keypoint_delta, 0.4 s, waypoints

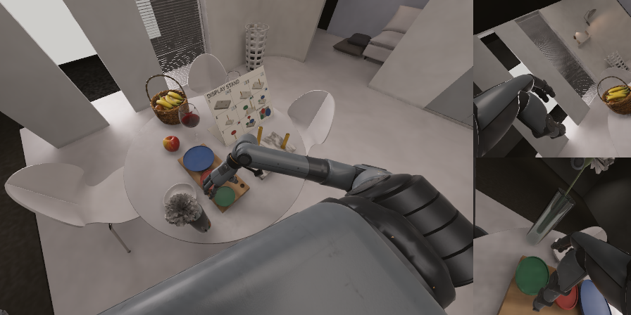R -57 601 262, -5 100 -1, -87 -5 -49, 96, tips 17 -16 121, 29 104 124, 6 109 123, -18 109 119. L -561 211 294, -17 79 59, 14 61 -78, 60, tips 17 -9 124, 27 -85 125, 6 -85 125, -16 -85 121. Base. Head -24 55. Camera 1449, 0 82 57, 100 0 0

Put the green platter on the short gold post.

R505560489498501498498500497t500500500i501504498m500500500r500500500 L500500500501503497499497504t500500500i500500500m500500500r500500500 B500500500
